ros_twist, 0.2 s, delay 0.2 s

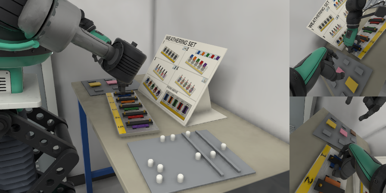R 410 254 22, 0 0 -100, 17 98 0, 16, tips 17 25 106, 17 68 108, 7 43 74, -10 41 64, -22 40 58. L 371 386 155, 0 0 -100, -86 50 0, 35, tips 15 -12 124, 15 -81 126, 7 -43 74, -10 -40 66, -21 -39 60. Base. Camera 65 -768 413, 39 85 -35, 91 -41 0

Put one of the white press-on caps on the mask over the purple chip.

right_twist: {linear: {x: 0.000, y: 0.001, z: 0.092}, angular: {x: 0.00, y: 0.00, z: 0.00}}
right_gripper: {position: 0.015}
right_thumb: {thumb_x: 0.000, thumb_y: 0.000, thumb_z: 0.000}
right_index: {index_x: 0.000, index_y: 0.000, index_z: 0.000}
right_middle: {middle_x: 0.000, middle_y: 0.000, middle_z: 0.000}
right_ring: {ring_x: 0.000, ring_y: -0.005, ring_z: 0.005}
right_little: {little_x: 0.001, little_y: -0.005, little_z: 0.005}
left_twist: {linear: {x: 0.000, y: 0.000, z: 0.000}, angular: {x: 0.00, y: 0.00, z: 0.00}}
left_gripper: {position: 0.035}
left_thumb: {thumb_x: 0.000, thumb_y: 0.000, thumb_z: 0.000}
left_index: {index_x: 0.000, index_y: 0.000, index_z: 0.000}
left_middle: {middle_x: 0.000, middle_y: 0.000, middle_z: 0.000}
left_ring: {ring_x: 0.000, ring_y: 0.000, ring_z: 0.000}
left_little: {little_x: 0.000, little_y: 0.000, little_z: 0.000}
cmd_vel: {linear: {x: 0.000, y: 0.000}, angular: {z: 0.00}}
